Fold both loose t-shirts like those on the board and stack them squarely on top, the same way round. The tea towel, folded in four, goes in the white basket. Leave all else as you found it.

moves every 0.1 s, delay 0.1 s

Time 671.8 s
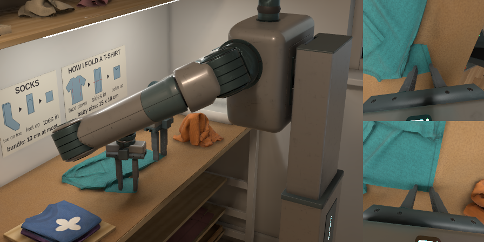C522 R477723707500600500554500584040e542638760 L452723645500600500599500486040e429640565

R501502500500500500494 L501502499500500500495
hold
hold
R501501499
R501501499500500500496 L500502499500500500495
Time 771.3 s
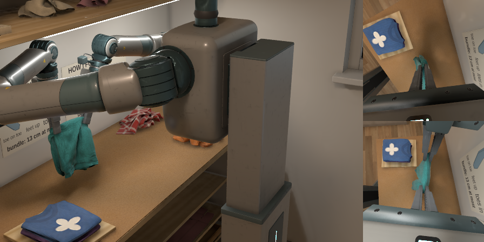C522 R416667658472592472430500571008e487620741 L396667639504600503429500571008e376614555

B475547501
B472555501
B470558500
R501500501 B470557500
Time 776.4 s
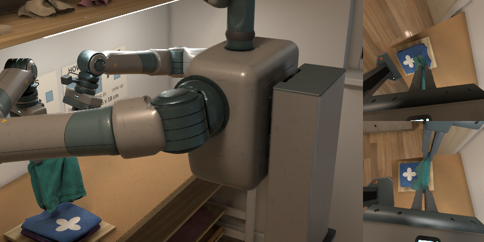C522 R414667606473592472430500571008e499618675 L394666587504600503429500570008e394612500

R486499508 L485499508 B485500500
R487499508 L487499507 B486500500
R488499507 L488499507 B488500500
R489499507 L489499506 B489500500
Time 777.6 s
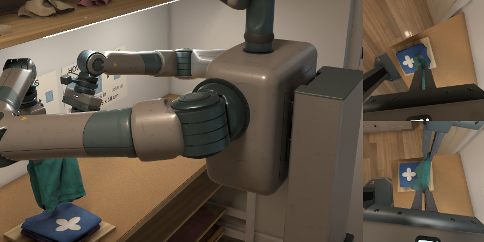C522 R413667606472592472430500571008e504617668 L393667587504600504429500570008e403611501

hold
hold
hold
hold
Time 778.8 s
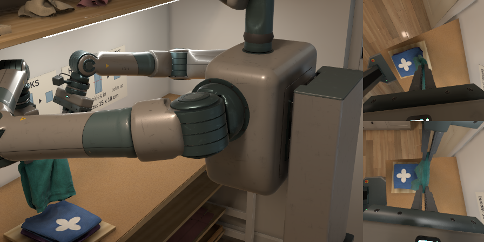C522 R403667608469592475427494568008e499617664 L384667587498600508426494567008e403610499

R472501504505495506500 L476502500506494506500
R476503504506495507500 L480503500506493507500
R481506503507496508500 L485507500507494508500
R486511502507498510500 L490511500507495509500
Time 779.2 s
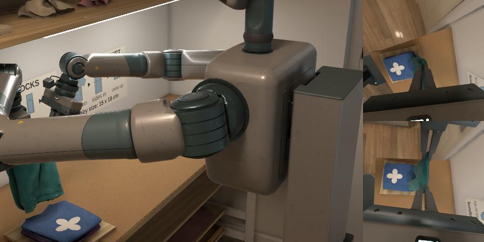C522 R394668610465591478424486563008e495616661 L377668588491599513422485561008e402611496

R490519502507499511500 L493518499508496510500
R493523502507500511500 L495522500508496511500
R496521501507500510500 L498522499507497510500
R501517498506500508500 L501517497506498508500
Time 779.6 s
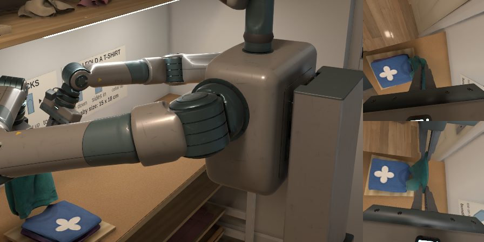C522 R390676610453587486426470560008e497621661 L374675588478595522422469554008e403618489

R508510493505501507500 L508511492505499506500
R516508488503501505500 L515507488504500505500
R522506484502501504500 L522506485503500504500
R525504484502501503500 L525504484503500504500
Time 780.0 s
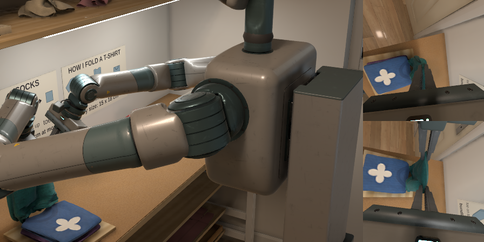C522 R394679607447584490429462560008e500625662 L378679584471592527424461552008e403622481

R525502484502501503500 L526502484
R523501486502500503500 L524501485502500502500
R516500489 L516500490
L508500494
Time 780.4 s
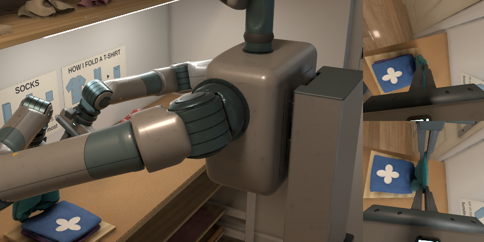C522 R402680602444583493431459559008e503628664 L385680579468590529425458551008e404624475

R504499498
hold
hold
L502498500
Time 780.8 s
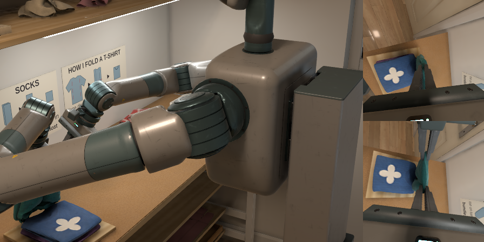C522 R402680602444583493431459559008e503628664 L386680579469591529425458551008e404624474

L502498500
hold
L502498501
hold
hold
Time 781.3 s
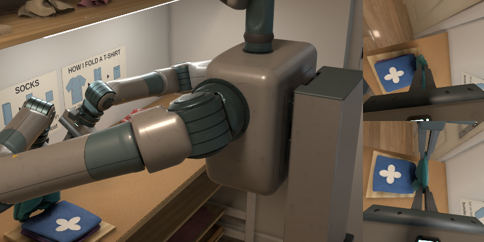C522 R402680602444583493430459559008e503628664 L386680579469591529425458551008e404624475

L502499500500500501500
hold
hold
hold
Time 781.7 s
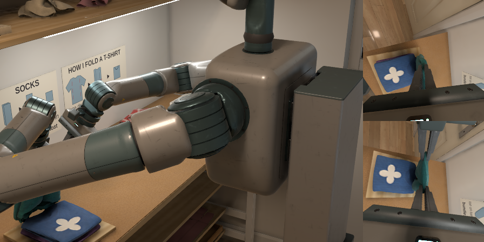C522 R402680602444583493431459559008e503628664 L386680579468590529425457551008e404624475

hold
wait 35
R505501498 L505501497e500499499
R509503495 L509503494e500500496
R513505492501501501500 L513505492501500501500
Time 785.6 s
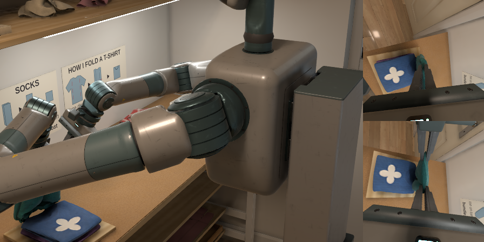C522 R403681601445583493431459559008e503628664 L387681578468590529426457551008e404624474

R515507490 L515507490
R517508489501501501500 L516509489501500502500
R518510488501501501500 L517510488
R519511487501500502500 L519511487501499502500
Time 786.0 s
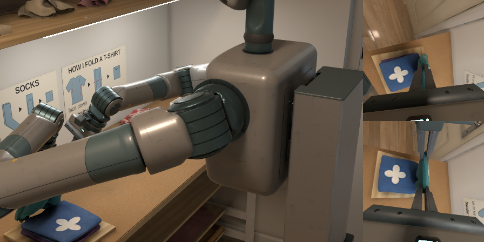C522 R408683598443582494432457559008e505632664 L392684575467589530426456551008e405627471

R520513487 L520513487
R520513487501500502500 L520514486501500502500
R520514486501501501500e505513497 L520515487
R520516486501501502500e505514496 L520516486501500502500
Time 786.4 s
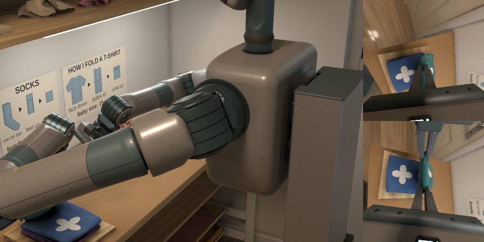C522 R414688594442581495432455559008e507636663 L398688571465589530427454550008e407630468

R520516486 L520516486
R520518487501500501500 L519517486501500502500
R519517487501500501500 L519517487501500502500e512525486
R518517487502500502500 L518518488e516532487
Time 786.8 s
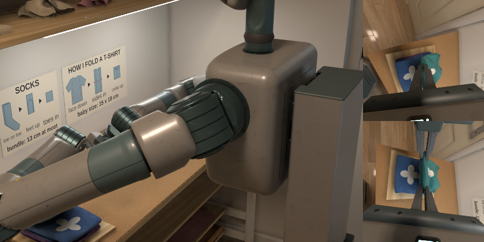C522 R420694589441580496434454559008e509641662 L404694566464588531428452550008e409634463

R518518487 L518519488501500501500e520536487
R517518489501501502500 L516518489501500501500e520534487
R515517489 L515517489501500502500e520532487
R514517490501501501500 L514516490
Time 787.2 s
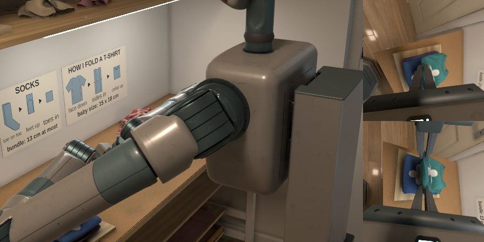C522 R427701585439579498435452559008e511648659 L410701562462587533428451549008e417648458

R512515491501500501500 L513515491501500502500
R511513493501500501500 L511514493
R510511494 L509512494501500501500e512514492
R507507496 L506507496
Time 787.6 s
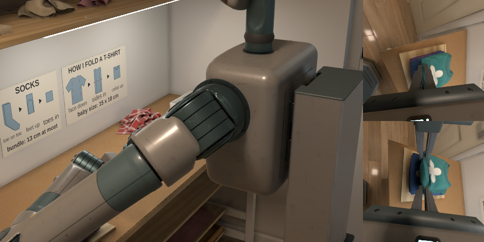C522 R430706582438579499436450558008e513653657 L414706559461586533429449549008e421653455

hold
R502500499 L502500499
hold
L502500499500499500500
hold
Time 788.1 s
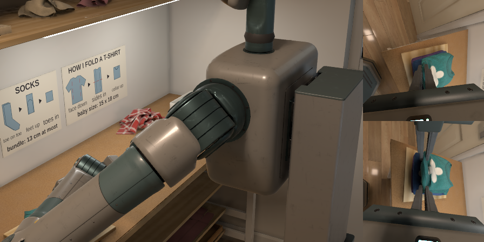C522 R431707582438578499436450558008e513654657 L415707559461585534429448548009e422655454

hold
L501500500
hold
L501500500
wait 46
R503500498501500501500 L503500498500500501500
R505501496501500502500e499501499 L506501496501500501500e507509495
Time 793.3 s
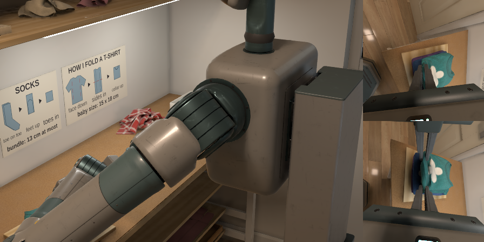C522 R431707582438578499436450558008e513654657 L415707559460585534429448548009e422655454

R507501492501500503500e486483502 L508502495501500502500e511513493
R508501494501501503500e473463506 L508502494501500502500e513514492
R506500497e474462506 Le509509495
R504501501e485476504
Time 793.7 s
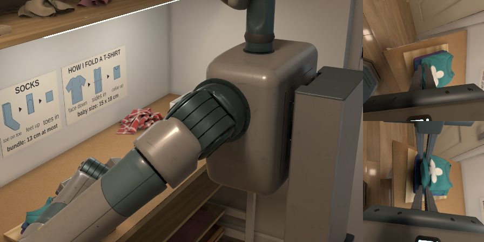C522 R433707579435576500438447558008e507646657 L417707557458584535431446547009e426659451

L502500499500500500500
R502500501
hold
hold
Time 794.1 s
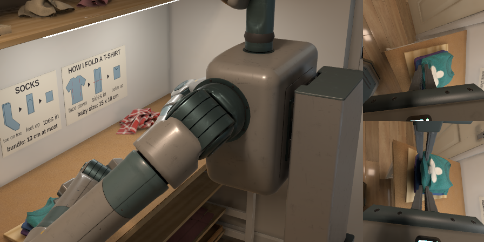C522 R433707580435576500438447558008e506644658 L417707557458584536431445547009e427659451

Re493490501 L501499500500500500500
hold
hold
hold
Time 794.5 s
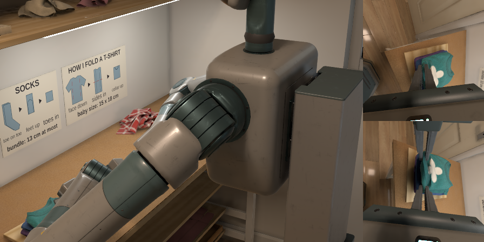C522 R433707580435576500438447558008e504641658 L417707557458583536431445547009e427660451

R502499500501500500504 L501500500500500500510
L501500500500500500503
R501499500
hold
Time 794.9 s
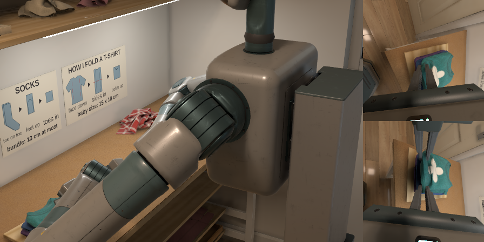C522 R433707580435576501438447558012e504641658 L417708557458583536431445547013e427660451

R501499500500500500512 L501498500500500500511
R501499500
R501499500500500500512 L501499500500500500513
hold
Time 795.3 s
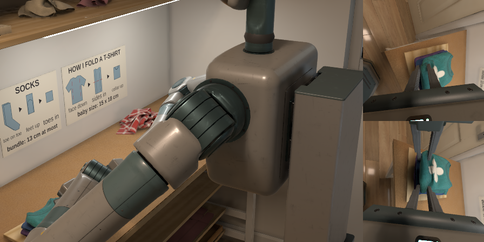C522 R433708580435576501438447558036e504641658 L417707557458583536431445547035e427660451

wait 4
R501500500 L500499500
hold
hold
hold
R506492497499499499500 L506493496499500499500
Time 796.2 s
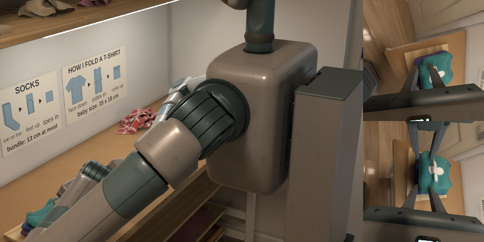C522 R433708580435576501438447558036e504641658 L417708557458583536431445547035e427659451

R511484493498499498500 L511486493498500498500
R514475491497499497500 L514477491497500496500
R513471491497499496500 L514472492496500495500
R509467494496500495500e493475507 L510467495495501494500e483482512
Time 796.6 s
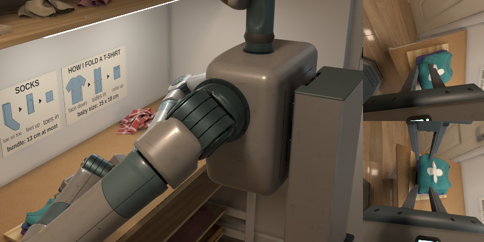C522 R437701577438578498436450558036e503638659 L420701554461586534429449549035e425657451

R506464497494500493500 L506465498494503492500
R503462501493501491500 L501462502492504491500
R501462503492501490500 L498462505492504490500
R497462505493502490500 L495462508492504490500
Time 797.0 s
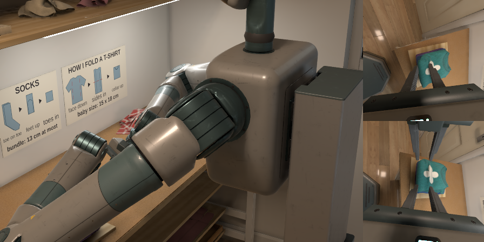C522 R438689577445583493432461562036e501628662 L421689554471592528426460555035e418650457

R495464507493502491500 L491464511493504490500
R492468508494501492500 L489468512494504492500
R492473509495501493500e501472509 L488473512495503493500
R494482507 L492482508
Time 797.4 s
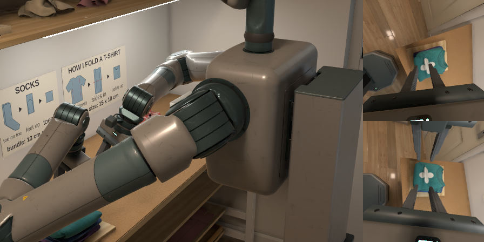C522 R435678580454588487430473566036e501617666 L417678558482596522425472561035e412642466

L496491504498501498500
hold
R501499499
hold
L501499500
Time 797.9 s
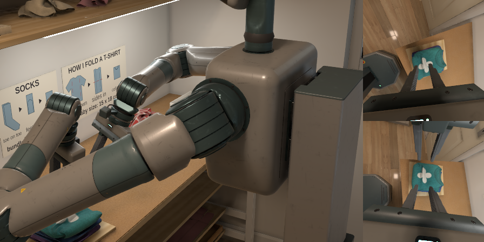C522 R434676580456589486429475566036e501614666 L416676559484597520426475562035e411640468

hold
R501500500
R501500500
hold
R501500500
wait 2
B500498500
B501493500
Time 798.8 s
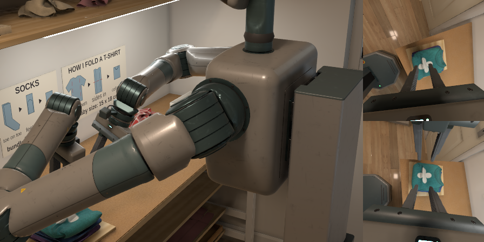C522 R434676581455589486429475566036e501615666 L416676559484597520426475562035e411640468

B503484500
R502499502 B504475500
B505466501
B507458501
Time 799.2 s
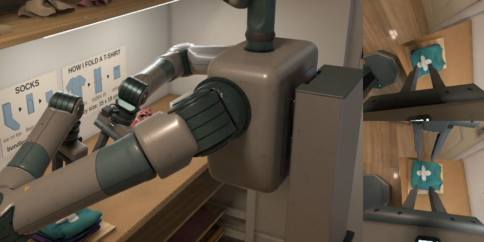C522 R437676587456589487429475566036e505615675 L419677566484597521425475562035e414640477

B508451501
B509445500
B509440501
B511435501
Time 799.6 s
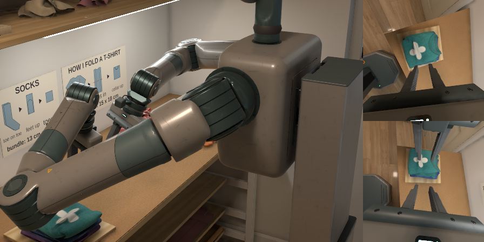C522 R443676604456589486429475566036e510615690 L425676582484597520425475562035e420640491

B511431501
B512428500
B512427501
B512426501
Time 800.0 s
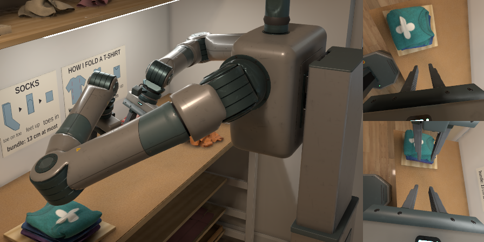C522 R454676633456589486429475566036e522615723 L436676612484597520425475561035e433640524

B512427501
B511428501
B511431501
B510435501
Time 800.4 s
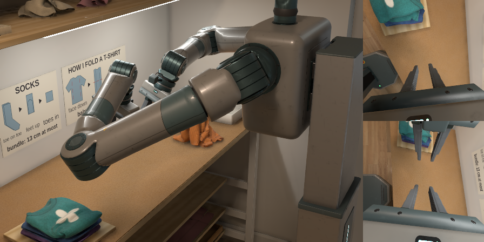C522 R465676661456588486429475566036e532615751 L447676640484597520425475561035e444640552

B510440500
B509445500
B508451501
B507458501
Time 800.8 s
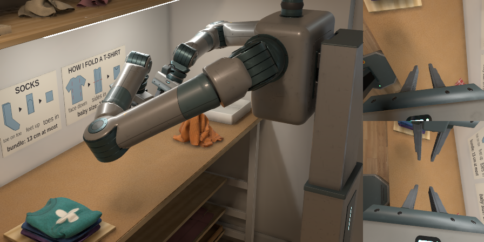C522 R474676685456588486429475566036e540615773 L456676663484597520425475561035e452640573

B505466500
B504475500
B503484500
B502492500
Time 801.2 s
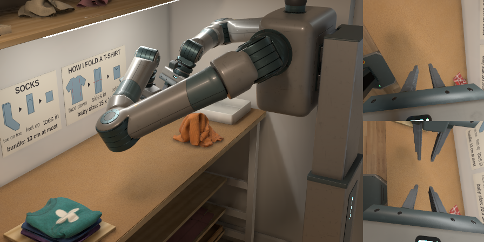C522 R478676696455588486429475566036e543615782 L460676675484597520425475561035e456640583

hold
hold
hold
hold
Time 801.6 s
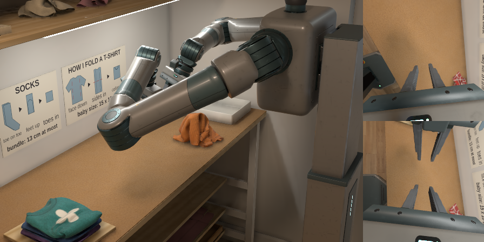C522 R478676697456589486429475565036e544615784 L460676676484597520425475561035e456640585

hold
hold
hold
hold
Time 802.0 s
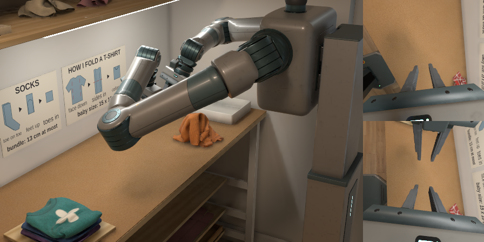C522 R478676698456589486429475565036e544615784 L460676676484597520425475561035e456640585

R507499506500503499500 L505499503499504500500
R513500512499506497500 L509500506498508500500
R520500519499509496500 L513500510497513500500
R523501523499511495500 L515500512497515500500
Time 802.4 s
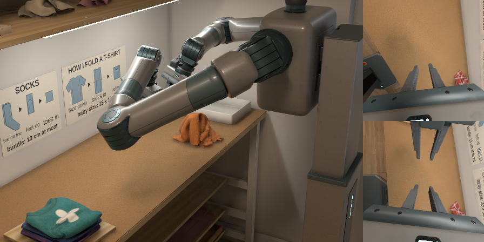C522 R481676701457590488432477569036e546615786 L462677678485597520430476567035e456640587

R526501526499513494500 L517500514497517500500
R527501527498514493500 L519501515497518500503e495492519
R530501529498515493500 L520501516496520500500e494489522
R532501531498516492503 L521500517496521501500e492484522
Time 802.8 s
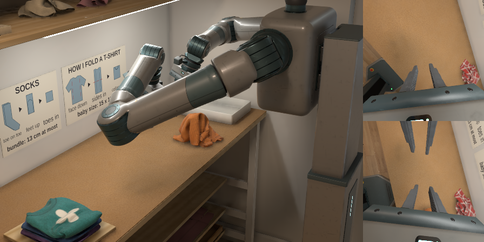C522 R490677710462592492442483580036e554615791 L468677683489598518445479581038e454638593

R534501533499516492500 L522501517496522500500e494485525
R535501534499517491500 L522501517496523500500e494483525
R535501534499517491500 L522501518495524500500e495486528
R536502535498518491500e533493517 L523501518495524500500
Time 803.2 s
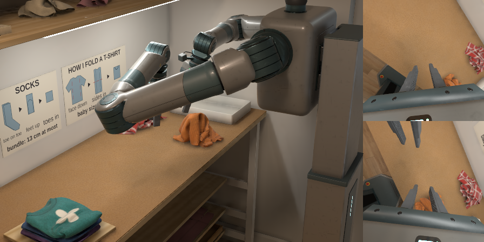C522 R501678722470595497458489590039e563614797 L475678689494599515469484594038e452633602

R536502535498518491500 L523501519495524500500
R537501535498518491500 L523500519495524500500e498486531
R536501534498518491500 L523501518496524500500e498480532
R536501533498518492500 L522500517496524500503e498481529
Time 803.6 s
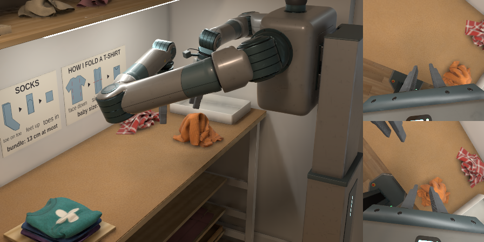C522 R513678734480598500477495597039e576612803 L483678696497599510497490599038e451628613

R535501532499517492500 L522501516496523500500
R534501531499516492500 L521501516496522500500
R532501530499516492500 L519500515496521500500
R530500528499515492503 L518501514496520500500
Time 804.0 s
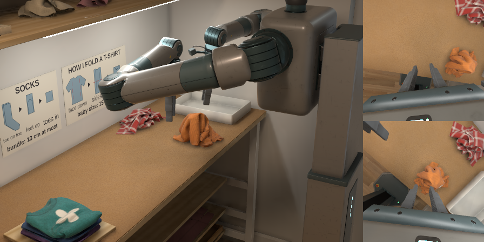C522 R525679745489599501496499600039e589610807 L490679702499600506524495597041e452625623

R528500525499514493500 L517500513496519500500
R525500523499512494500 L516500512497517500500
R523500520499511494500e526493505 L514500510497515500500
R519500517499510495500 L512500508498513500500
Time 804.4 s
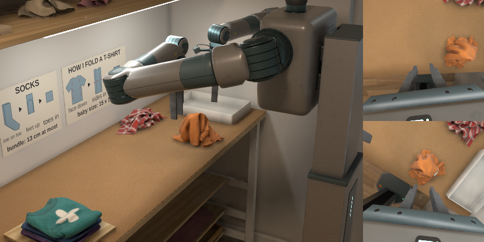C522 R534679754497600500512500599042e600609809 L495679706500600501544499590041e454624632

R513499510 L507500505
R506499505 L503499502500504500500
L501499499
hold
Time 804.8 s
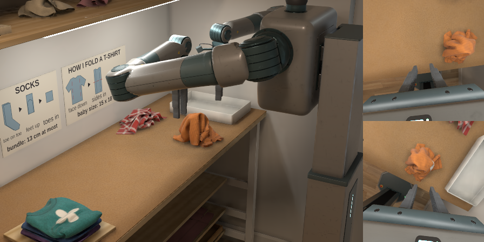C522 R537679757500600500517500598042e604607809 L497679708500600500550500587041e455623635

hold
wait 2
R500498498 L500500498
R500498497
hold
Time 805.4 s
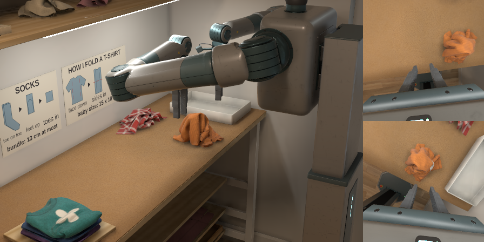C522 R537679757500600500517500598042e603607809 L497680708500600500550500587041e455623634

L500499498
hold
hold
B502504500
B509514500
